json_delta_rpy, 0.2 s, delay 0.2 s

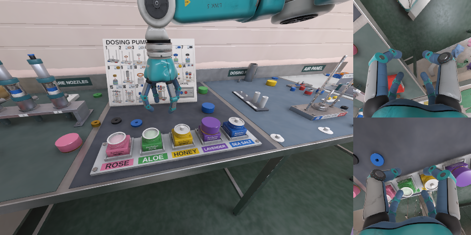R 447 -156 106, 0 0 -100, -99 -13 0, 63, tips 0 -38 123, 38 0 123, 0 39 123, -38 0 123. L 334 291 137, 1 0 -100, -100 1 -1, 59, tips 0 36 123, 36 0 123, 0 -36 123, -36 0 123. Base. Head -29 34. Camera 154 -42 273, 72 -39 -57, -48 -88 0

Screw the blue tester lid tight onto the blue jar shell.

{"right": {"position": {"x": 6.9, "y": -46.5, "z": 4.1}, "rotation": {"roll": -0.3, "pitch": 0.4, "yaw": 21.3}}}
